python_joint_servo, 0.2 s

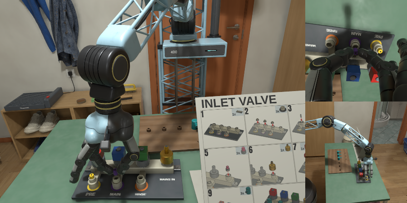R joints 4 66 -21 55 19 60 61, 928 -223 78, 0 -6 -100, 12 -99 6, 7, tips 0 -17 176, 30 98 176, 0 13 178, -30 95 176. Torso joints 555. Base. Camera 1335 -63 458, -90 -10 -42, -9 99 -6
arm.servo_j([0.070, 1.160, -0.375, 0.964, 0.331, 1.052, 1.058])
arm.gripper.move(0.007)
arm.move_thumb(0.000, -0.017, 0.176)
arm.move_index(0.030, 0.098, 0.176)
arm.move_middle(0.000, 0.013, 0.178)
arm.move_ring(-0.030, 0.095, 0.176)
torso.move(0.555)
base.move(0.000, 0.000, 0.000)

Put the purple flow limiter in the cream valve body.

arm.servo_j([0.069, 1.157, -0.374, 0.971, 0.332, 1.041, 1.057])
arm.gripper.move(0.000)
arm.move_thumb(0.000, -0.012, 0.174)
arm.move_index(0.030, 0.098, 0.175)
arm.move_middle(0.000, 0.004, 0.175)
